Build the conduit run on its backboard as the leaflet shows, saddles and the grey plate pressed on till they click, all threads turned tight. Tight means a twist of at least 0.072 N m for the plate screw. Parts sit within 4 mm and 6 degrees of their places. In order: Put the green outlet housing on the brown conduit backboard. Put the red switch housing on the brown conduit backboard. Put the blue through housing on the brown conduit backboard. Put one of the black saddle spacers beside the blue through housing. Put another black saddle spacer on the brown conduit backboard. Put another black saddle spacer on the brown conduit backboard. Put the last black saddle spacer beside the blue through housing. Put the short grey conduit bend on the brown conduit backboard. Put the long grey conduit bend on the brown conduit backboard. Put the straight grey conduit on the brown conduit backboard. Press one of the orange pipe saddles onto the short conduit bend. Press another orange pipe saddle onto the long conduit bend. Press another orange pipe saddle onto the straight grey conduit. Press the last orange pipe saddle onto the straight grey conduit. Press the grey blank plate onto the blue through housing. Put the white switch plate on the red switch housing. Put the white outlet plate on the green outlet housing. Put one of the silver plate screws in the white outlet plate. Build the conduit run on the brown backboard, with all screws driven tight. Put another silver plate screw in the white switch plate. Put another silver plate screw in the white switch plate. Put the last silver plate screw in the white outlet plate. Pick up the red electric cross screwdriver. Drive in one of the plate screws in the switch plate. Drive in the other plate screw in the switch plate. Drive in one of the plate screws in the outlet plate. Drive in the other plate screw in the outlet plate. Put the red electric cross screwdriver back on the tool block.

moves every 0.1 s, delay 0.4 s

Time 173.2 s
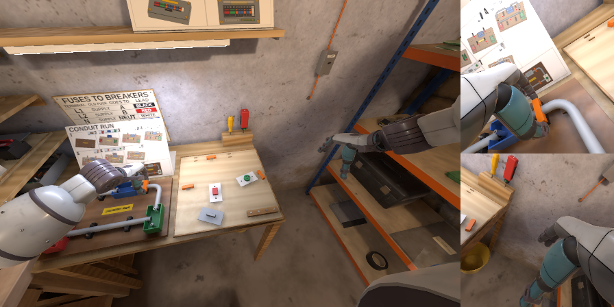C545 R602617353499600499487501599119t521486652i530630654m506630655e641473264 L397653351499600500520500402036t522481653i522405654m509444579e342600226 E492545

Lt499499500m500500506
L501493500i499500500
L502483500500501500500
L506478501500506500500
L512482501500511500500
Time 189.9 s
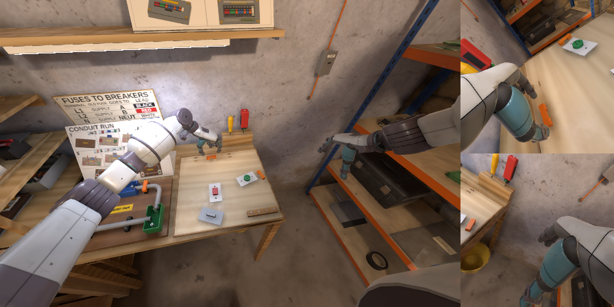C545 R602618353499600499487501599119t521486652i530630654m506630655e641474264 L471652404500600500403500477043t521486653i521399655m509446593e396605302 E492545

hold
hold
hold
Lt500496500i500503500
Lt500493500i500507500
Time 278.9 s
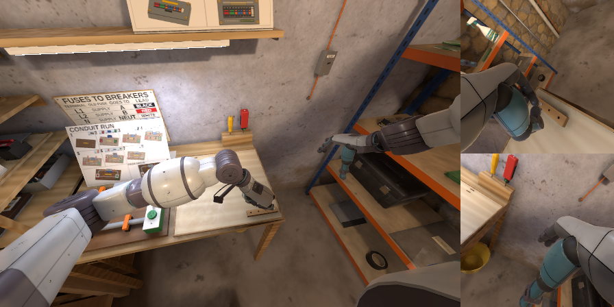C545 R602619353499600499487501599119t521486652i530630654m506630655e641475265 L524646323507598520406500533000t524453633i527431635m509445579e390609295 E492545

L458500494499493500500
L458500493500494500500
L458500493500494500500e464483466
L458501493499493500500e465481465
L458500494499493499500
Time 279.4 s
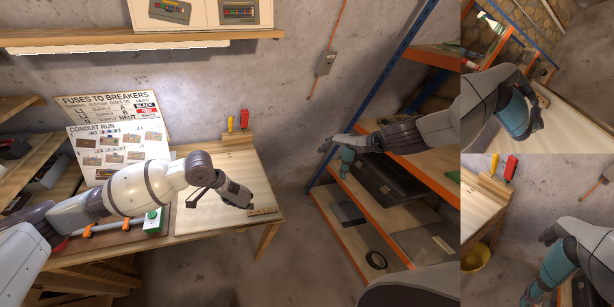C545 R602618353499600499487501599119t521486652i530630654m506630655e642475265 L503642320505598520403501522000t524453633i527431635m509445579e371605282 E492545

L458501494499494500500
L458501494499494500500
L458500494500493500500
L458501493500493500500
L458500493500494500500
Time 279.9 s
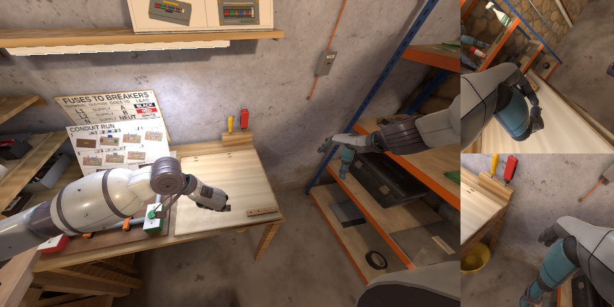C545 R602619353499600499487501599119t521486652i530630654m506630655e642475265 L482642317504598520401502511000t524453633i527431635m509445579e353597265 E492545

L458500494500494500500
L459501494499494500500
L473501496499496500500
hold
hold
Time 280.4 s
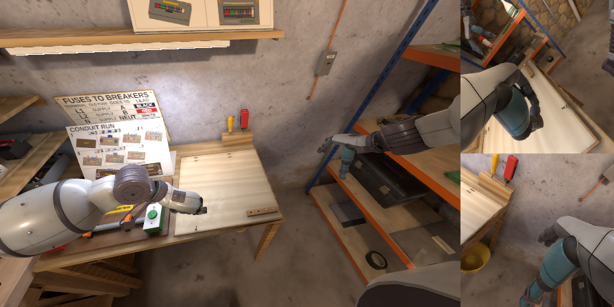C545 R602619353499600499487501599119t521486652i530630654m506630655e642475265 L460642313502598520400502500000t524451632i528434634m509445579e339586245 E492545

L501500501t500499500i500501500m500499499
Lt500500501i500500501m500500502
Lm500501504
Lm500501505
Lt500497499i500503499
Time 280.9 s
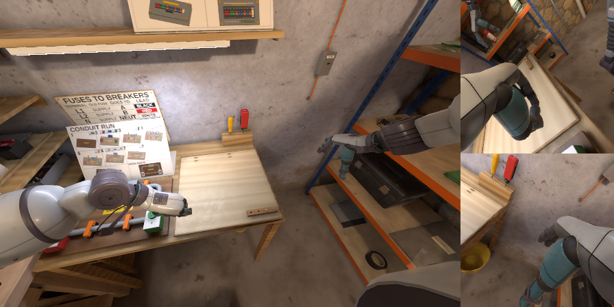C545 R602619353499600499487501599119t521486652i530630654m506630655e642475265 L449643312501598520400503494000t524451632i528434634m509445579e334578235 E492545

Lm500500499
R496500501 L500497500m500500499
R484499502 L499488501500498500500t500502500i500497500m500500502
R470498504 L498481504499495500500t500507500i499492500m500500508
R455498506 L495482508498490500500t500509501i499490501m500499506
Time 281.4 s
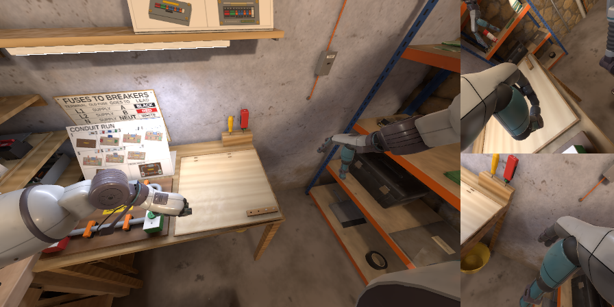C545 R602619353499600499487501599119t521486652i530630654m506630655e642475265 L449643312501598520400502494000t524451633i528433635m509445583e334578235 E492545

R446498509e483500532 L493486513497485499500m500500507
R441498510501500500500e479500536 L491490517497482499500t500504500
R441497510 L490493519497481499500
R442497508e484509532 L490495519497481500500
R448497507e496517525 L490495519498481500500
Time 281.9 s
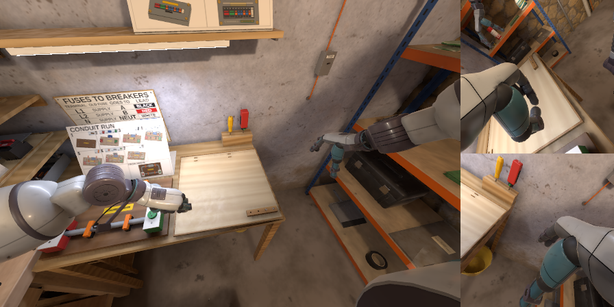C545 R591618355499600499487501599119t521486652i530630654m506630655e639474271 L448637313500598518401502487000t524456633i527427635m509445588e333576235 E492545

R461498505e501519519 L491496519498481499500
R475498504e499512513 L491497519498481499500
R488499502 L490498519498481499500
L489500518497481498500
L489498519498481498500
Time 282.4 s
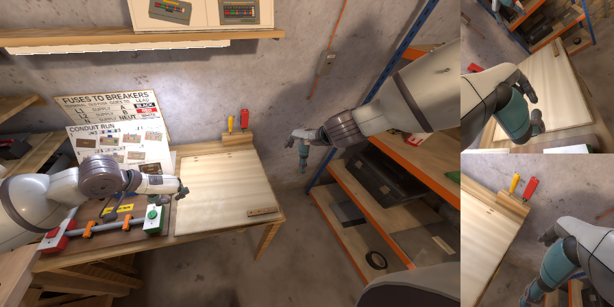C545 R563617359500600499487501599119t521486652i530630654m506630655e630476288 L444633321496599512410501456005t524460633i527424636m509445592e334576235 E492545

L490498519498482498500
L490499519498481499500
L490500520498481498500
L490500519499482498500
L490500518499484498500
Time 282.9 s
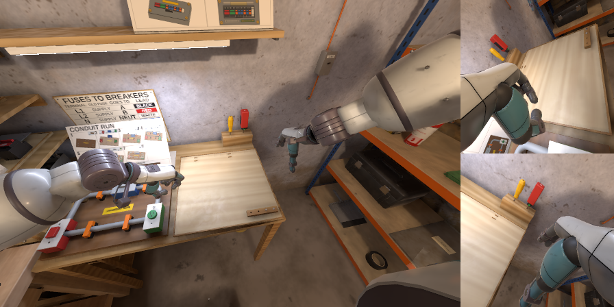C545 R556616360500600500487500599119t521486652i530630654m506630655e629479292 L438632331496600505430501429005t524460633i527424636m509445592e334577237 E492545

L490501516499488499500
L492502513499492500500
L496501508
hold
hold
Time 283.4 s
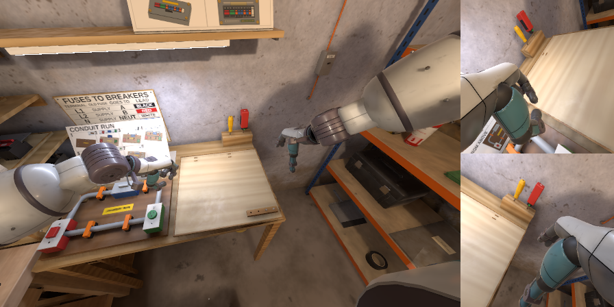C545 R556617360500600500487500599119t521486652i530630654m506630655e629479292 L433631341500600501456501410005t524460633i527424636m509445592e336581240 E492545

L500500499
hold
hold
hold
B499499500
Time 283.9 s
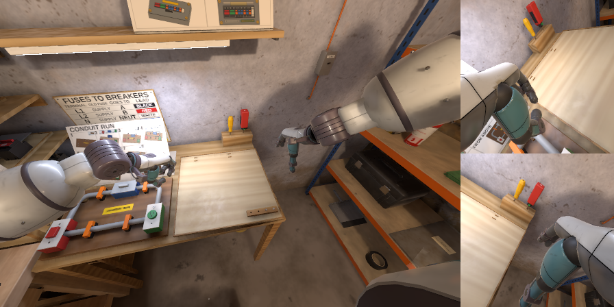C545 R556617360500600500487500599119t521486652i530630654m506630655e629479292 L431632344500600500462500407005t524460633i527424636m509445592e337582242 E492545

B493497500
B485495500
B476491500
L502497496501500500500 B467488499
B459484499
B452482499
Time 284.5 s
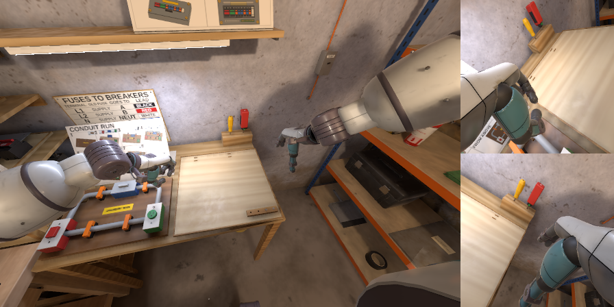C545 R556617360500600500487500599119t521486652i530630654m506630655e629479291 L431632344500600500462500408005t524460633i527424636m509445592e337582241 E492545

B446479500
B440477500
B436476500
B433475499
B431474499
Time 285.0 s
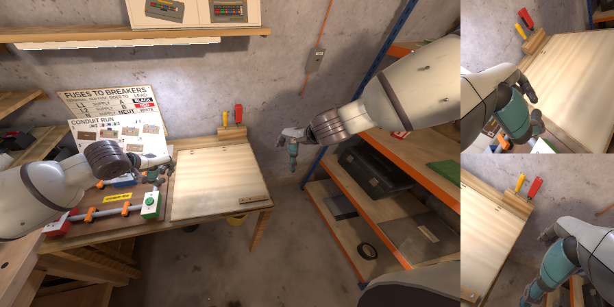C545 R556617360500600500487500599119t521486652i530630654m506630655e629479292 L431632344500600500462500408005t524460633i527424636m509445592e337582241 E492545

B430473499
B430473500
B431474500
B433475499
B437476499
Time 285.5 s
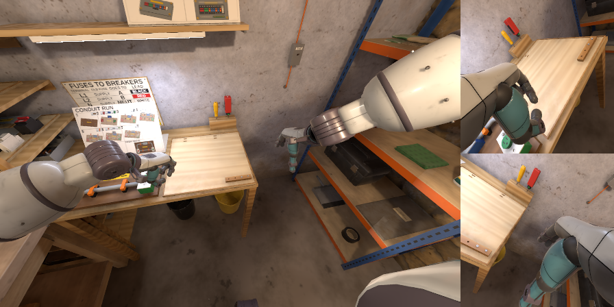C545 R556616360500600500487500599119t521486652i530630654m506630655e629479292 L431632344500600500462500408005t524460633i527424636m509445592e337582242 E492545

B441478499
B447480500
B453482500
B461485500
B468488499
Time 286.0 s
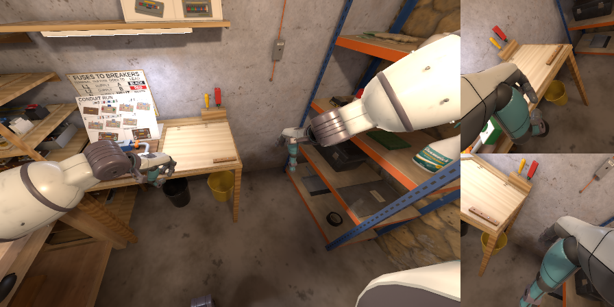C545 R556616360499600500487500599119t521486652i530630654m506630655e629479292 L431632344500600501462500408005t524460633i527424636m509445592e337582242 E492545

B477491499
B486494500
hold
hold
hold
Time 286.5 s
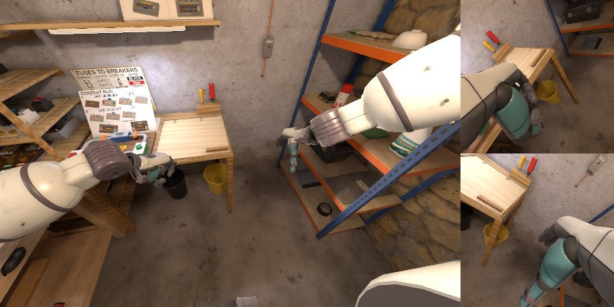C545 R556616360499600500487500599119t521486652i530630654m506630655e629480292 L431632344500600501462501408005t524460633i527424636m509445592e336582242 E492545

hold
hold
hold
hold
hold
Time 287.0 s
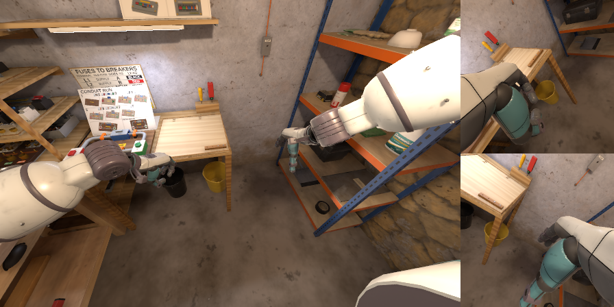C545 R556617360499600500487500599119t521486652i530630654m506630655e629479291 L431632344500600500462500408005t524460633i527424636m509445592e337582241 E492545

hold
hold
hold
hold
hold
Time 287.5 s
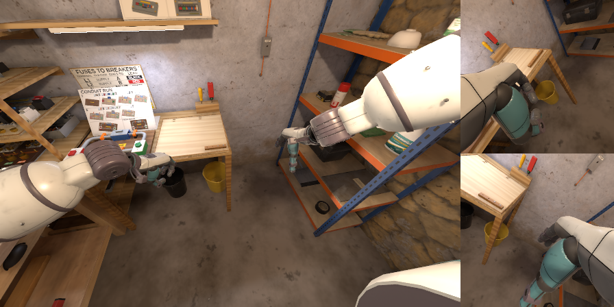C545 R556616360499600500487500599119t521486652i530630654m506630655e629479292 L431632344500600500462500408005t524460633i527424636m509445592e337582242 E492545

hold
R500501500 L500501500
R500504500e504507501 L500504500
R500508500499500500500e509515501 L500508499499500500500e500510500
R500513499e513523502 L500513499e500517501
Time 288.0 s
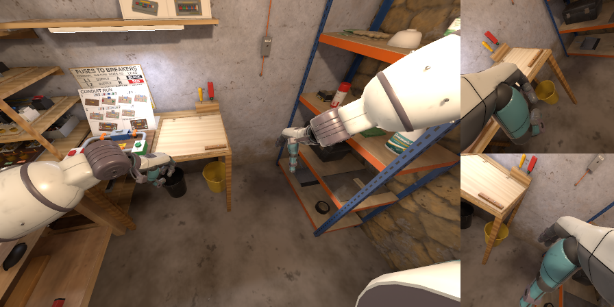C545 R556616360499600500487500599119t521486652i530630654m506630655e629479292 L431632344500600500462500408005t524460633i527424636m509445592e337582242 E492545

R500516500e515527501 L501515499e499521501
R501518500500500500500e515531501 L500517500500500500500e499523502
R500520500e516534501 L500520500e498527503
R500522500500500500500e516538500 L500522500500500500500e498530503
R499525499e515541501 L500526499e499532503
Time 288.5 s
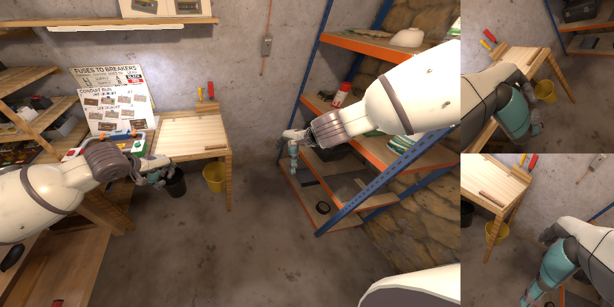C545 R556618358500600499487501599119t521486652i530630654m506630655e632483291 L432633342500600499462499408005t524460633i527424636m509445592e337584240 E492545

R500527500e515542501 L500526500500500500500e499532502
R500527500e513541501 L500527500e500532502
R500524500e510536499 L500523501e499530502
R500521500e509533498 L500521501e499528502
R500521500e508531499 L500521500e499527502
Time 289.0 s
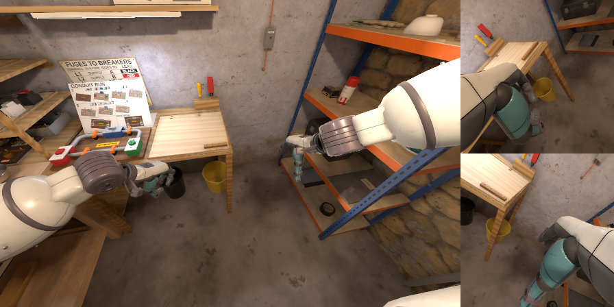C545 R557617348500600498487502599119t521486652i530630654m506630655e641488282 L433632332500600499462499408005t524460633i527424636m509445592e338585231 E492545

R500522500e507532499 L500522500e500526501
R500521500e506529499 L500520500e500525501
R500519500e506527498 L500519500e500524501
R500518500e505526498 L500518500e500523501
R500519500e505527499 L500519500e500523501
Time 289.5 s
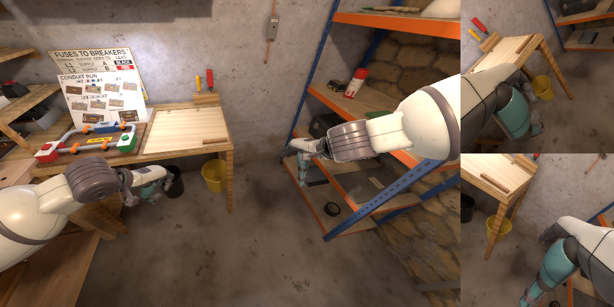C545 R558615342500600499487501599119t521486652i530630654m506630655e647493275 L434630326500600499462499408005t524460633i527424636m509445592e338586225 E492545

R500519501e505527499 L500519501e500522501
R500520500e504527500 L500520501e500522501
R500519500e504525499 L500519500e500522501
R500521500e504527500 L500521500e500523500
R500519500e504526499 L500520500501500500500e500522500
